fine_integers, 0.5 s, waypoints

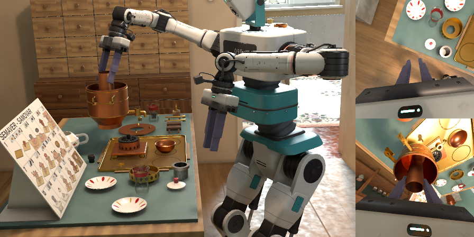R 569 -295 298, 39 11 -91, -26 97 0, 56. L 465 280 166, 26 0 -97, 0 -100 0, 27. Base. Camera 1249 1486 675, -47 -84 -28, -87 50 -4
56950,-29481,29776,-3562,27025,761,5592,46539,28013,16643,-31146,6,-4086,2691,0,0,0

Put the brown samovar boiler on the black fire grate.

53905,-20393,30269,-3562,27025,761,4787,46454,28068,16641,-31156,7,-4110,2690,-3,-4,-3
